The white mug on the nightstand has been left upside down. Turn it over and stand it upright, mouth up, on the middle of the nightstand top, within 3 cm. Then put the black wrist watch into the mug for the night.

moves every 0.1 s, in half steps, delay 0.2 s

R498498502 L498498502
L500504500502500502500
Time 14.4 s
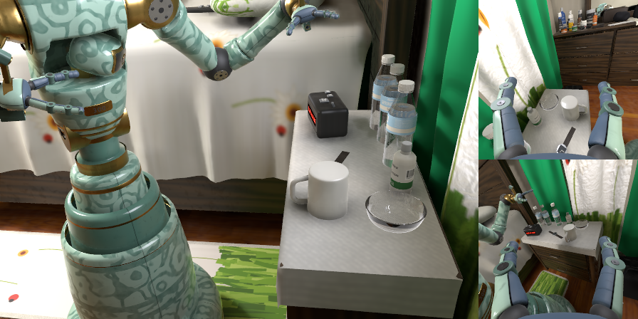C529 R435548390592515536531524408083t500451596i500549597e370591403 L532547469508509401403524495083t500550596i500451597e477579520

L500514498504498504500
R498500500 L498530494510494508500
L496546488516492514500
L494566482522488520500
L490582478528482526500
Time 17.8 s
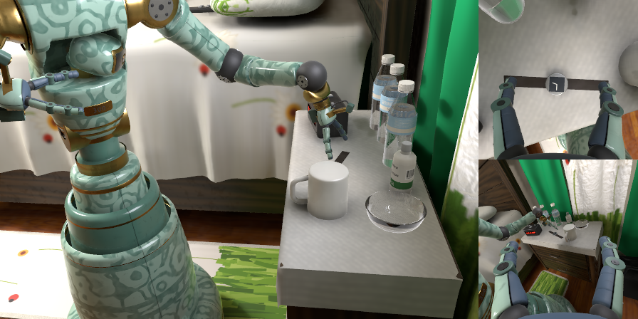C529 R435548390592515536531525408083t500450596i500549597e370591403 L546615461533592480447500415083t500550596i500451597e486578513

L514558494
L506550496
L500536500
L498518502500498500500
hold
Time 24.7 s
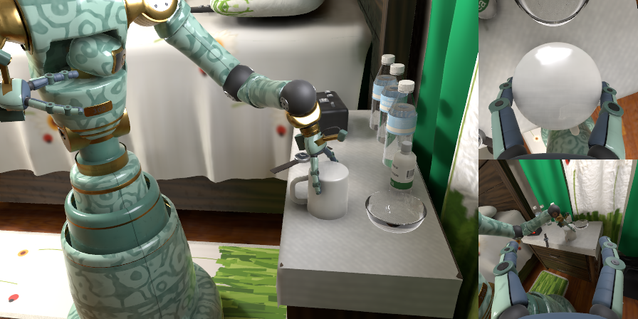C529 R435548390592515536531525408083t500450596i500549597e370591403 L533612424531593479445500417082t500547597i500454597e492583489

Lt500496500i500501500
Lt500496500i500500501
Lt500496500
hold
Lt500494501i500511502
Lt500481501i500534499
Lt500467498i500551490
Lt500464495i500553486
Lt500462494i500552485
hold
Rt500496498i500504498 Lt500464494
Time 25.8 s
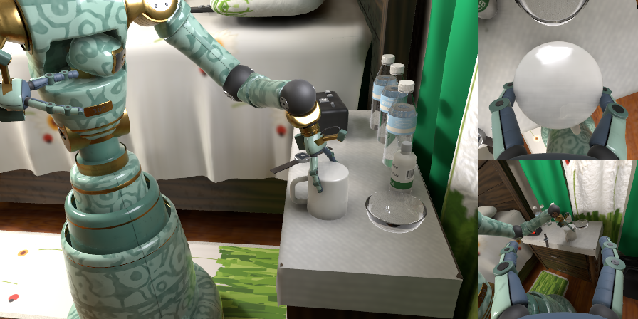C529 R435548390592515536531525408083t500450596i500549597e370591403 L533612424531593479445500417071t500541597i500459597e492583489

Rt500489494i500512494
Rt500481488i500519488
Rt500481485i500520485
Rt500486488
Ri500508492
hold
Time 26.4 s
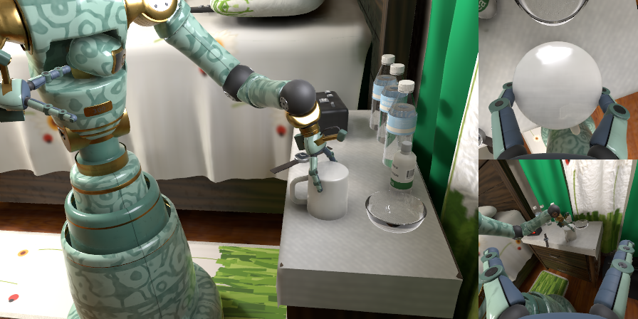C529 R435548390592515536531525408083t500432584i500568585e370591403 L533612424531593479445500417071t500540596i500459597e492583489

hold
R508500502498498500500t500502502i500497503 L500486502
R518502502494496500500t500505504 L498472500e512490498
R530502502490492500500i500496503 L494456498e514486494
R540500504488490498500t500504504 L488444494e514488490
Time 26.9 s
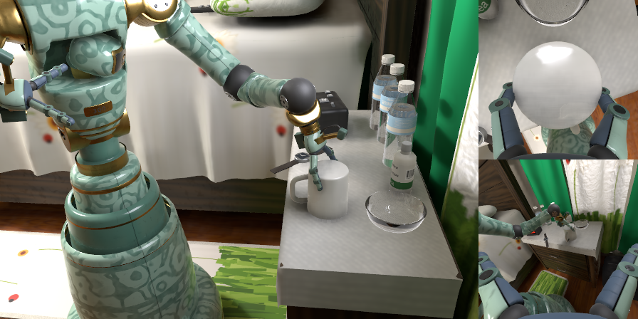C529 R436548390592516536532524408083t500428580i500571582e370591403 L533611424531593479445500417071t500540596i500459597e492583489

R542498504486488498500t500505504 L486444492498506500500
R542496504484486498500t500505504 L484450490498512500500
R550496504482484498500t500502502i500507493 L478448486494522498500
R560498502478482496500t500500499i500504497 L472444482490532498500
R566500500476478496500t500508505i500491507 L468442478488540496500
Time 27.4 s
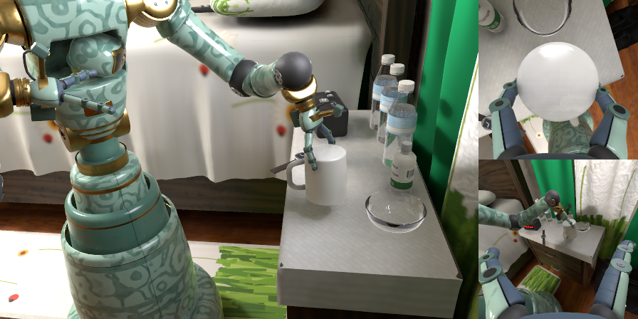C529 R448548391587520544543511410083t500436587i500566587e378589397 L530598422530592476439499420070t500540596i500459597e496579488

R570504498474474494500t500501501i500499501 L464442474486546494500
R572508496474474494500i500499500 L460446474484548492500
R570514492476474494500i500504496 L460448472484548490500
R568518488478474492500 L460452472482548486500
R566522488480476490500 L460454472480548484500
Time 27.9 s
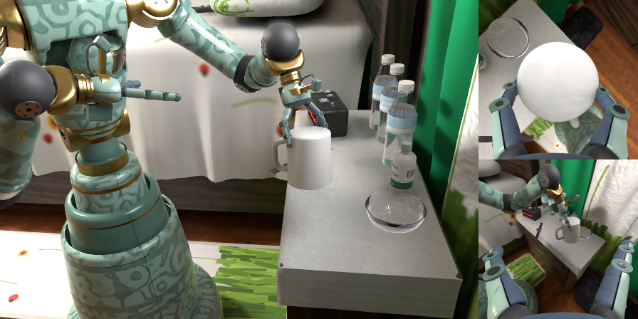C529 R467550390577528557562489422083t500437588i500566587e393582390 L521583414520586454413495452070t500540596i500459597e498577488

R564526486480476490500 L460456474480546484500
R562530484482476492500 L462458474480544482500
R558532486484478492500t500510506i500495504 L464458474478542480500
R554532490486482492500t500522510i500478512 L464460476478538482500
R542528496490486494500t500499499i500504497 L468464480482530484500
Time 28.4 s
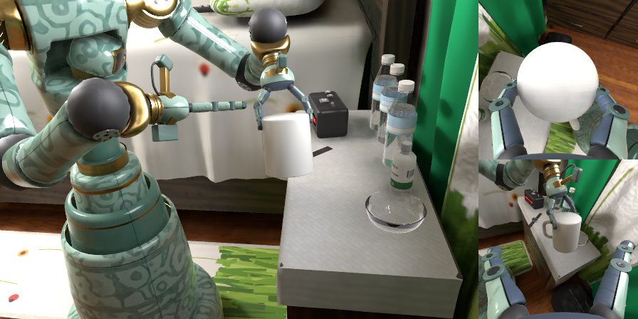C529 R485557386564534569577471442083t500436588i500566587e408572387 L510571406508574433400505494070t500540596i500459597e499575487

R530522500494492496500 L476470484486524486500
R518514504496496498500i500509492 L482476490490516490500
R510506508i500502497 L488482494492510494500
R504502506 L492488498
hold
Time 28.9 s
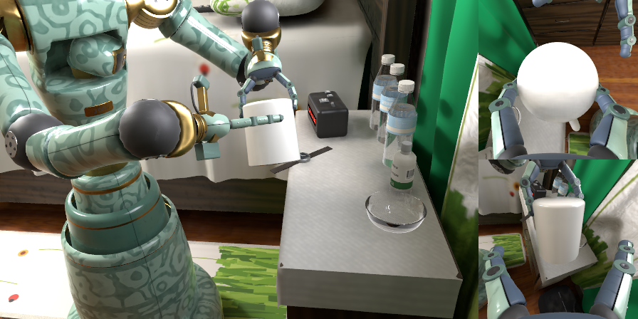C529 R495564385559537572581465452083t500438588i500564588e418564388 L504563401499563422403518516070t500540596i500459597e500575485

hold
hold
hold
hold
R494496502
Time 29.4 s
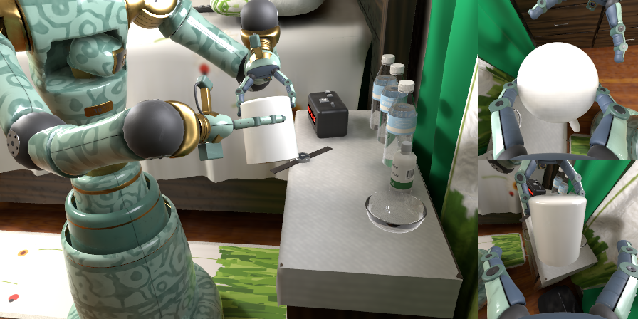C529 R495564386559537572580464452083t500437588i500563588e418564388 L503563401499562422403519517070t500540596i500459597e500575484

R492496502
hold
hold
hold
R502502508t500505504i500495504
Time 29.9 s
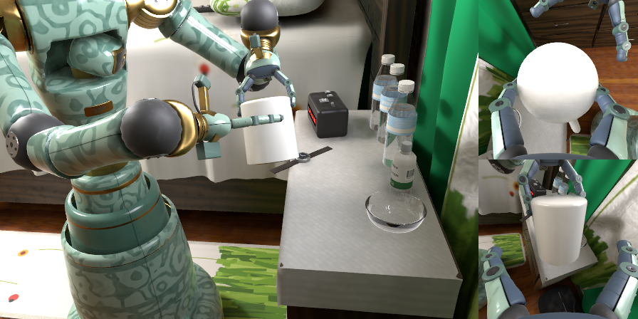C529 R495564386559537572580464452083t500437588i500563588e418565388 L503563401499562422403519516070t500540596i500459597e500575484

R508506516500502502500
R516512524498504508500t500505503
R522518530496504510500t500507504i500494503
R524518532496504506500t500507504i500494504
R522518532t500505503i500494504 Lt500463494i500551485
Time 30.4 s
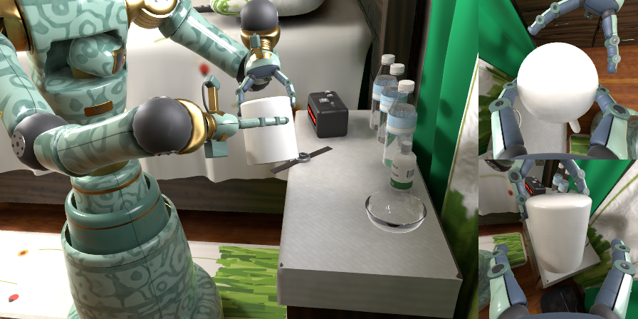C529 R498566389559539571581467451083t500442591i500558592e419565389 L503563401499562422403519516070t500540596i500459597e500575484

R518514526t500504502i500495503 L498498500
R512508520t500503502i500493503
R504502512i500492502
Rt500503501i500494501
Rt500504500i500495500
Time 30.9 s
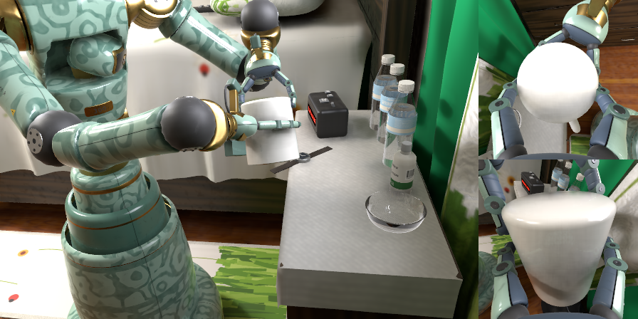C529 R503570396559541569581468451083t500449596i500550596e422566393 L503563401499562422403519516070t500540596i500459597e500575484

Rt500504500i500495500
Rt500505500i500501500 L498496502500500498500
Rt500505500
Rt500504500
Rt500503500
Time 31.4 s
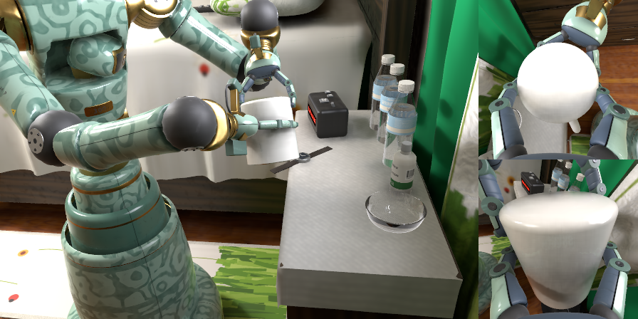C529 R503570396559541569581468451080t500455597i500546596e422566394 L503563401499562422403520517070t500540596i500459597e500575484

Rt500503500
hold
Rt500504501i500490502
Rt500518501i500468502
Rt500532497i500449494
Rt500536495i500446490
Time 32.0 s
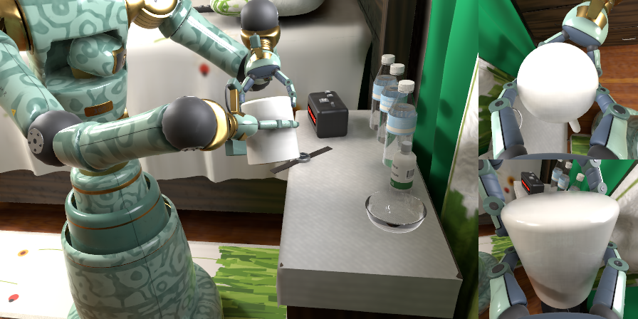C529 R503570396559541569581468451076t500459597i500546597e422566394 L503563401499562422403520517070t500540596i500459597e500575484

Rt500536494i500447488
hold
Ri500446488
L496498500t500469497i500543492
L496498502t500488501i500517501
Lt500501500i500499500
L498496504t500503500i500497501
L498494504t500505500i500496501
Lt500515496i500485494
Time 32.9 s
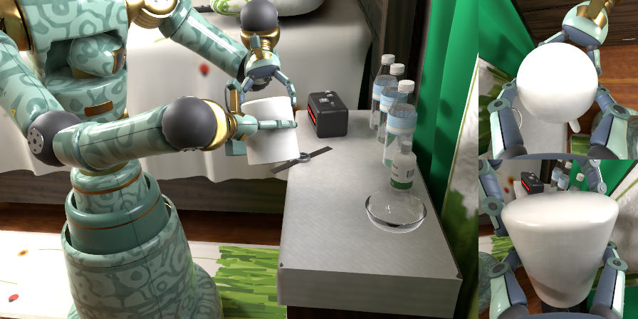C529 R503570396559541569581468451072t500461597i500544597e422566394 L503563401499562422403520516073t500541596i500458597e500575484

L496494504t500521491i500478488
L496484514t500517491i500484491
R498498502 L498472526i500492494
R500500504 L502464538
R502502506 L506458546
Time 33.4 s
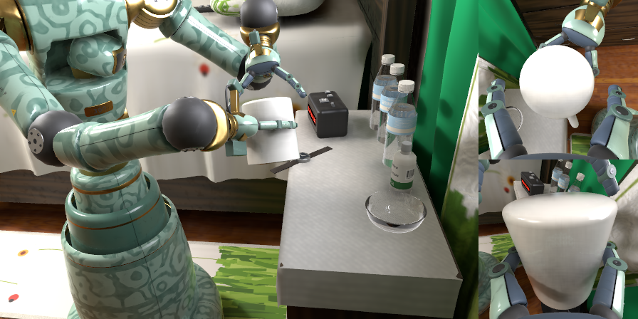C529 R503570396559541569581468451072t500461597i500544597e422566394 L503561402499562422403520516083t500561590i500438590e501574485

R502504506498498498500 L508464540500500502500
R502504506494498494500 L508478528500498504500
R504504508486496484500 L510486522502496506500
R504504510478494474500 L512488522504492510500
R506506512470492466500 L516490520504488514500
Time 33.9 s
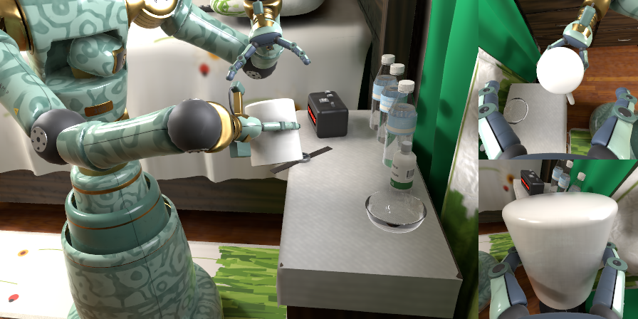C529 R505572397559542569581465452072t500461597i500544597e423566395 L505552412499562422403518516083t500564587i500437588e503570491

R508510512464492460500 L520494520504486516500
R508510512460490458500 L522498518504484518500
R508510512458490460500 L520500516506484520500
R510510512458490460500 L520504512506484518500
R510508512456490462500 L518506512504484518500
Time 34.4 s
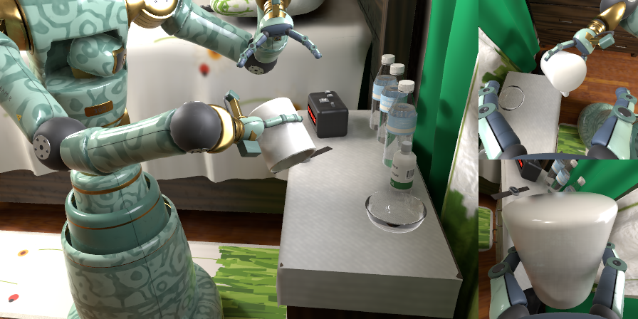C529 R508575400567541562566430474072t500461597i500544597e421571397 L511551417499565424400505505083t500564587i500437588e504568494

R508508512454490462500 L518508510504484518500
R508508512454490464500 L518508508506484518500
R508508512454492466500 L518510508506484516500
R508510514452492466500 L516512508506484516500
R508510512450492466500 L516512508506484516500
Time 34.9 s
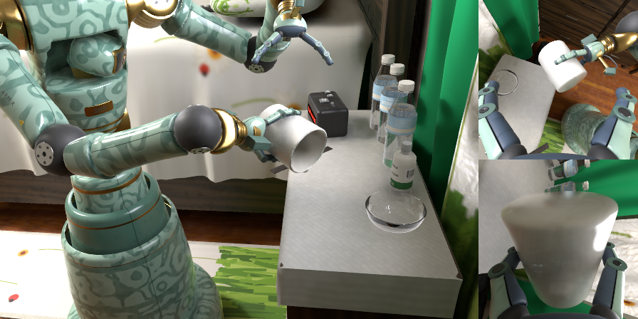C529 R511578403576539551537408515072t500461597i500544597e420575400 L517553420498568427401487490083t500564587i500437588e504567495

R508508512450492468500 L516512508504484516500
R508508512450492470500 L516512508504482516500
R508508512448492472500 L514512506506482516500
R508508512448492474500 L512514506506484516500
R508508512448494474500 L512514506504484516500
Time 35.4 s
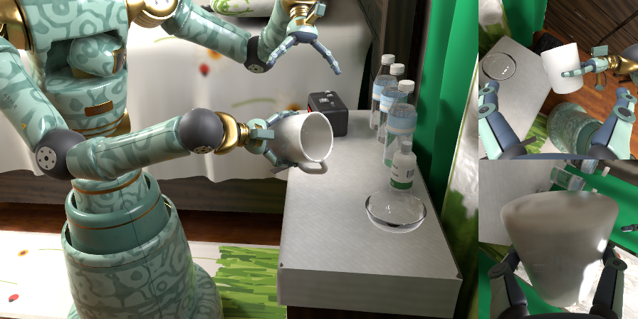C529 R515581406585536540507419558072t500461597i500544597e418578402 L522557422498572430408472474083t500564587i500437588e504568495

R508508512446494476500 L512516506504484516500
R508508512446494478500 L510516504506484516500
R508508512446496478500 L508518504506484514500
R508510512444496480500 L508518502504484514500
R508508512446496482500 L504518502504484512500
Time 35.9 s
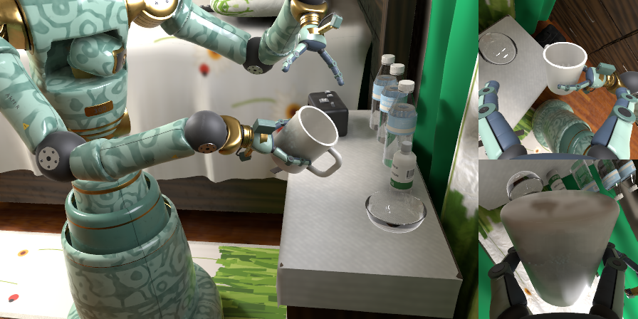C529 R518584409590533528487459590072t500461597i500544597e417579403 L526561423497575434418460458083t500564587i500437588e503568495

R508506512448496484500 L502520500504486510500
R506506510456496488500 L500520500502490508500
R504504508464498490500 L496518498502492506500
R502502506474500494500 L494514498
R500500506482500496500 L494510498
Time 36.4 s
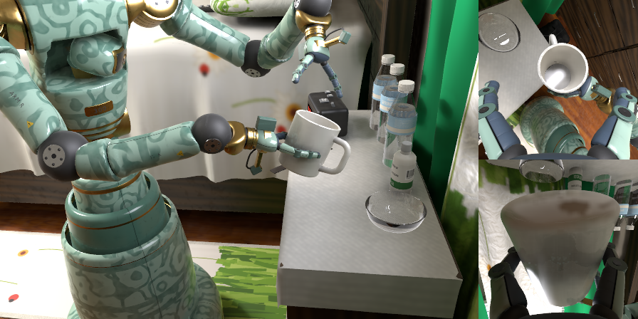C529 R521587412594529516481509598072t500461597i500544597e417580404 L528567424498577436429454446083t500564587i500437588e502570495

L494504498500500500500
L496500500
hold
hold
L496504496500502500500t500495503i500504503
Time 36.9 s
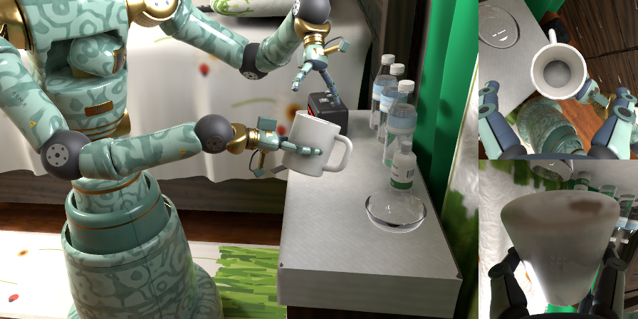C529 R522588412595528512481524595072t500461597i500544597e418580405 L528570423498578437431453445083t500564587i500437588e501572495

L494512490502504500500t500495504
L494520486502508500500i500505504
L494524484504512500500t500496503i500505503
L492528482502510500500t500495503i500504503
L490530482t500494504i500505503
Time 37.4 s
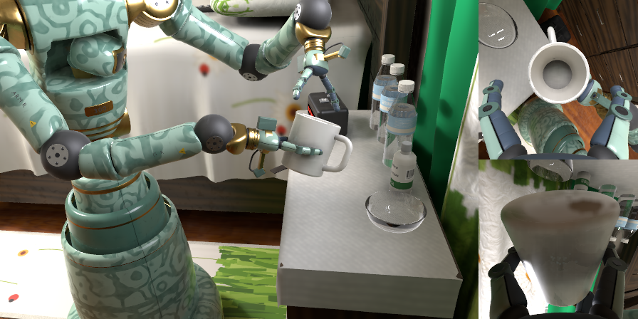C529 R522588412595528512481524595072t500461597i500544597e418580405 L527573421495578438430453446083t500560590i500440590e501572494

L490526484t500495503
L492518488t500496503i500505503
L496508494t500496502i500504503
Lt500496502i500504503
L498498500t500500499i500505502
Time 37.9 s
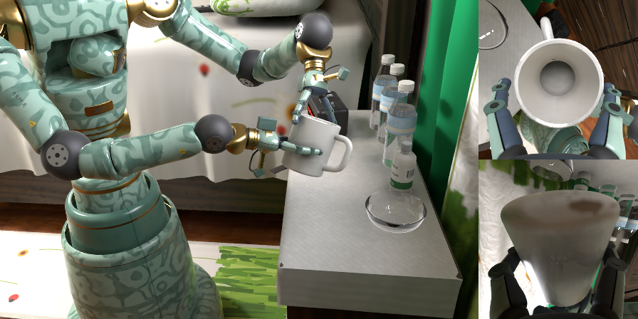C529 R522588412595528512481524595072t500461597i500544597e418580405 L525580416493579439427454449083t500553595i500446594e499575491

Lt500501499i500507501
Lt500499500i500503501
Lt500485505i500522505
Lt500471505i500542500
Lt500462502i500556492
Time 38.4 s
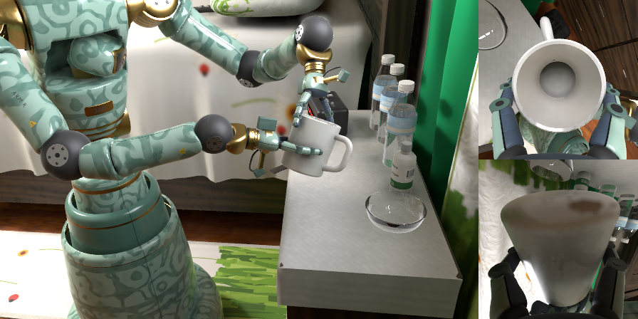C529 R522588412595528512481524595072t500461597i500544597e418580405 L526581416493579439427454449083t500551595i500453597e499575491

Li500554491
Lt500464499i500553487
Li500553488
L496500500502500500500
hold
L498498500500500500500
hold
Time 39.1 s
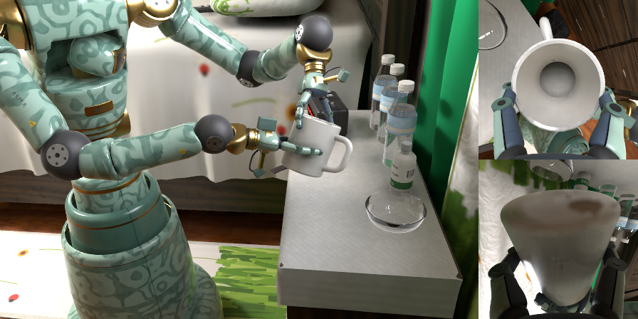C529 R522588412595528512481523595072t500461597i500544597e418580405 L525581416493579439427454449075t500543597i500458598e499575491

hold
Rt500527498i500458496
R494496500t500509501i500485502
Rt500499500i500501500
R494498500t500497500i500503501
R492498500t500495500i500504500 L498498502
R490498500t500485496i500512494 L498496502
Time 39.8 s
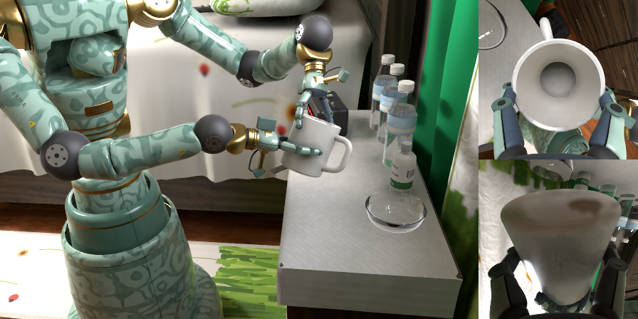C529 R522588412595528512481524595075t500460597i500545597e418580405 L525581416492579439428454449075t500544597i500458598e499575491

R476496498i500513492 L500492504
R458494494i500509494 L504492508
R444494490i500501500 L508494516
R438494490i500496502e446522488 L512498526502498500500
R438494492e446520490 L518504534504494498500
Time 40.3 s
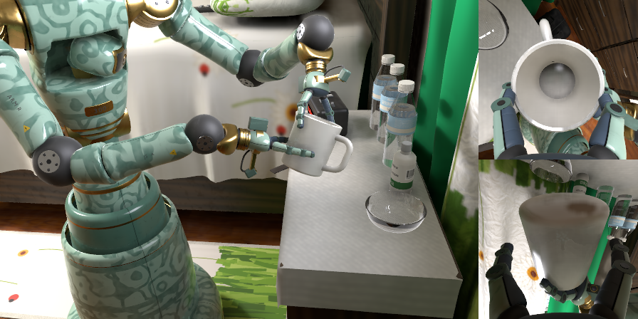C529 R517588411595528512481524595083t500445593i500559591e413583404 L526580417493579439427454449075t500543597i500458598e500574491

R440496492e448514486 L522510542508490494500
R440496490e448510484 L528516552514484490500
R440496490e448508484 L532522560518478490500t500467500i500554488
R446496490e452506486 L532522564518476488500
R456496492e462502488 L530522560516478488500
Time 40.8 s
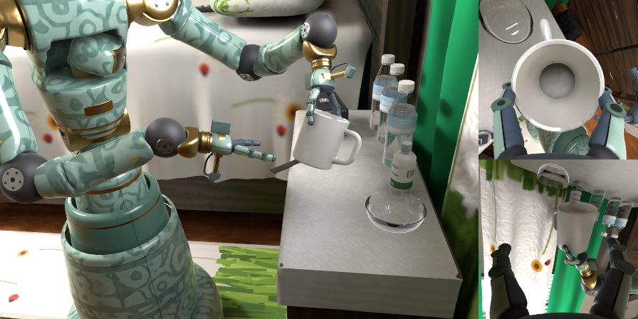C529 R501587409595528512481524595083t500444593i500555593e398588401 L532583427500583444430460441075t500543597i500458598e499573498

R470498494e474500492 L526520550512482490500
R482498496 L522518542512484490500
R490498500 L524520548514480488500
L530526558514476488500
L534532564516474486500
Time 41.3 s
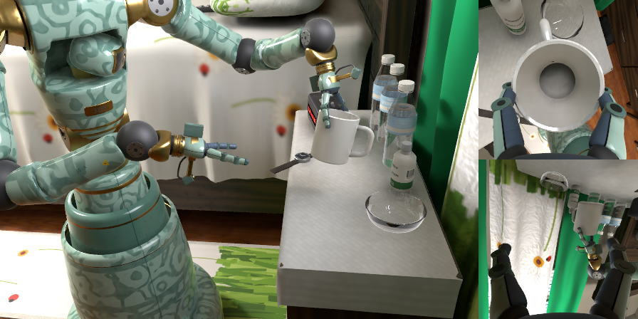C529 R491586407595528512481524595083t500444593i500555593e388589399 L541590442518589458440477423075t500543597i500458598e496571507

L534536562516474484500
L528538554514478484500
L522538546512482486500
L516534532508488490500
L510532522504492496500
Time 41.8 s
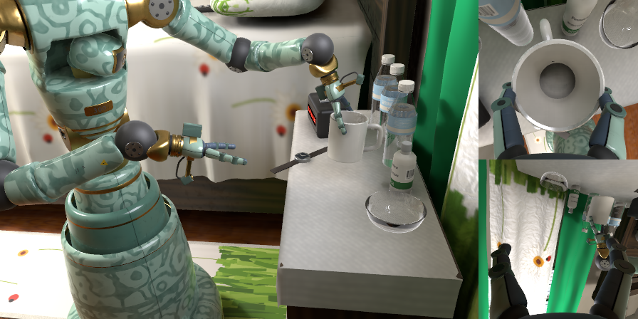C529 R491586407595528512481524595083t500444593i500555593e388589399 L551600458538590478458496410075t500543597i500458598e492572513

L506528512
L500522506
L498510502
hold
L498496502
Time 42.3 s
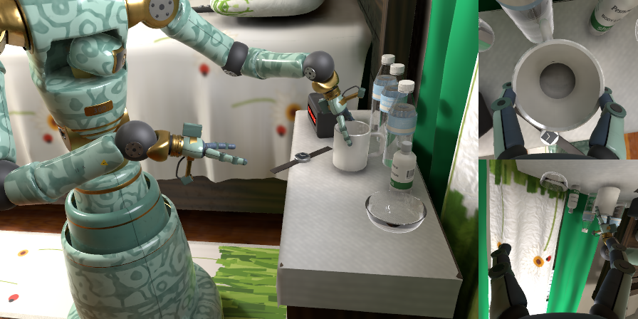C529 R491586407595528512481524595083t500444593i500555593e388589399 L554609464543589484464501407075t500543597i500458598e489575513

hold
L496496500500500498500
L496498500498500496500i500555487
L496502502498500496500
L496502502498500496500
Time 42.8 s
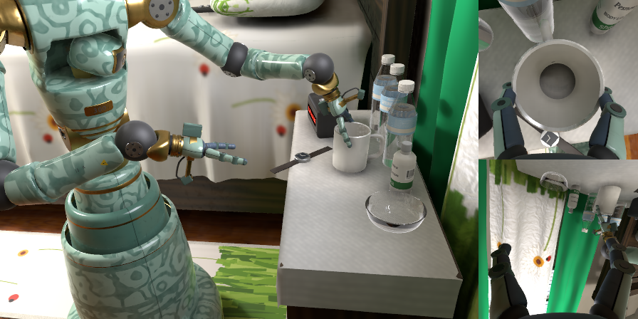C529 R491586407595528512481524595083t500444593i500555593e388589399 L554610464543589484464501407075t500543597i500458598e489575513

L496502500498500496500
L498504500500500496500
L498506500
L496506500
L496510502
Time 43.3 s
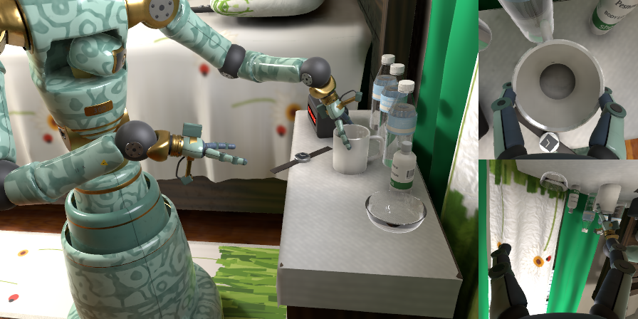C529 R490586407595528512481524595083t500444593i500555593e388589399 L554611464546587483464501407075t500544597i500458598e487576514

L498498500
hold
hold
hold
L496498502
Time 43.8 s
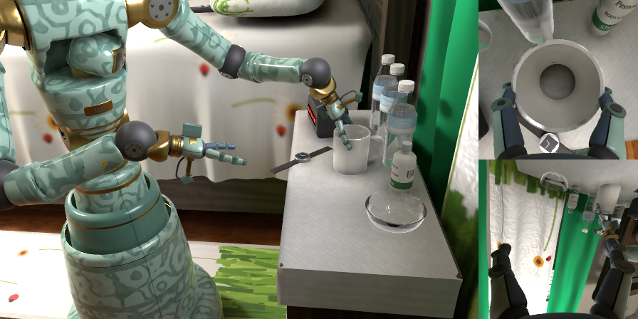C529 R491586407595528512481524595083t500444593i500555593e388589399 L554611464546587483464501407075t500543597i500458598e487576514

hold
Lt500482502i500533499
L496498502t500498500i500503501
L496496502t500502500i500498500
L496496500t500503500i500496500
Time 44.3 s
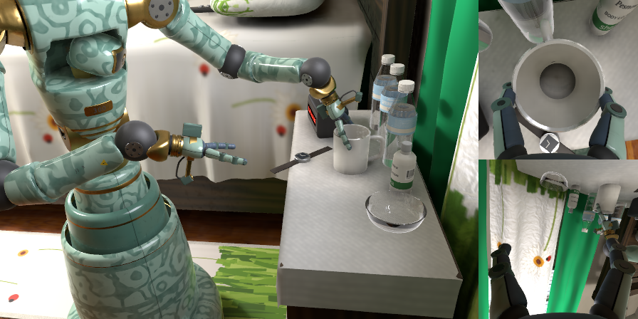C529 R490586407595528512481524595083t500444593i500555593e388589399 L554611464546587483464501407076t500544597i500458598e487576514

L496494500t500509497i500491497
Lt500510496i500490496
L494488502i500490495
L488474506t500503499i500496498
L482462508
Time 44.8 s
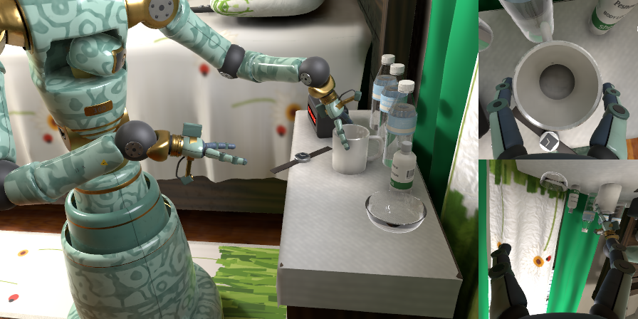C529 R490586407595528512481524595083t500444593i500555593e388589399 L554611464546587483464501407083t500555594i500447595e487576514

L480456506
L482458506t500499500
L488468504
L492480502
L494490502
